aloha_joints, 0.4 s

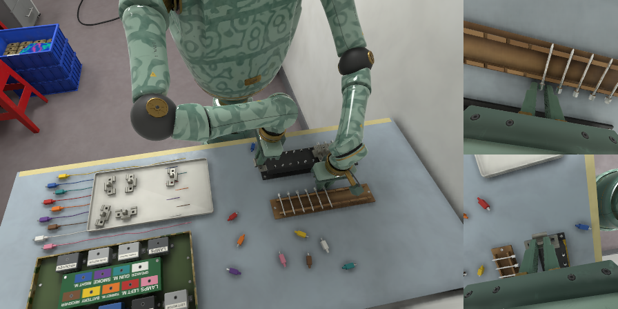R joints 78 22 -103 105 -142 102 -18, 367 -84 104, -3 -15 -99, -96 27 -1, 11. L joints 51 9 -61 64 75 -103 -119, 503 83 22, 0 0 -100, -27 -96 0, 15. Torso joints 383. Base. Camera 699 -335 769, -48 23 -84, 43 90 0
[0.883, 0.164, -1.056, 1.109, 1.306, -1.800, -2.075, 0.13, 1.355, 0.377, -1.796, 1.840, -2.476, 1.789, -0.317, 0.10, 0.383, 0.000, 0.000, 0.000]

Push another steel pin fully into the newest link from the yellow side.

[0.888, 0.171, -1.052, 1.135, 1.325, -1.829, -2.053, 0.00, 1.356, 0.376, -1.796, 1.840, -2.476, 1.790, -0.316, 0.00, 0.383, 0.000, 0.000, 0.000]
